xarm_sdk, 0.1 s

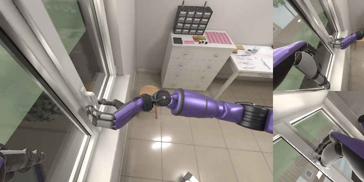R 995 245 1291, 87 50 3, -49 86 -13, 26, tips 26 53 219, 36 105 219, 7 106 219, -22 107 213, -48 110 191. L 696 441 1536, 0 0 -100, -100 0 0, 168, tips 26 18 216, 37 -182 218, 7 -183 219, -22 -184 213, -49 -181 180. Camera 609 293 1850, 47 -39 -79, -63 -77 0
right.set_servo_cartesian([995.4, 244.5, 1290.9, -76.1, 82.0, -46.2])
right.set_gripper_position(133)
right.move_thumb(25.9, 53.0, 218.8)
right.move_index(36.5, 105.4, 219.5)
right.move_middle(7.0, 105.5, 218.9)
right.move_ring(-21.6, 106.6, 212.8)
right.move_little(-48.4, 109.9, 191.4)
left.set_servo_cartesian([696.3, 440.6, 1535.9, 179.7, 0.3, -89.9])
left.set_gripper_position(850)
left.move_thumb(26.3, 18.5, 216.2)
left.move_index(36.9, -182.4, 218.3)
left.move_middle(7.0, -182.9, 219.2)
left.move_ring(-21.9, -184.0, 212.7)
left.move_little(-49.2, -180.7, 180.0)

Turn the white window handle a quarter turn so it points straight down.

right.set_servo_cartesian([979.6, 259.2, 1291.4, -75.5, 81.9, -44.9])
right.set_gripper_position(0)
right.move_thumb(27.4, 87.5, 204.8)
right.move_index(36.5, 113.4, 219.5)
right.move_middle(7.0, 113.5, 218.9)
right.move_ring(-21.6, 114.6, 212.8)
right.move_little(-48.4, 117.9, 191.4)
left.set_servo_cartesian([693.8, 443.1, 1536.1, 179.9, 0.1, -89.9])
